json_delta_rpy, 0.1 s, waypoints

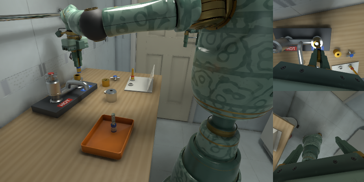R 414 -231 203, 0 0 -100, 0 -100 0, 110. L 524 469 152, -1 0 -100, 36 -93 0, 11. Base. Camera -266 698 409, 72 -53 -45, -58 -81 3

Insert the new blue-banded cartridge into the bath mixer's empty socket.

{"right": {"position": {"x": 0.1, "y": -0.1, "z": -0.3}}, "left": {"position": {"x": 3.8, "y": 10.5, "z": -3.6}, "rotation": {"roll": 0.2, "pitch": -0.6, "yaw": 0.4}, "grip": 0.00}}
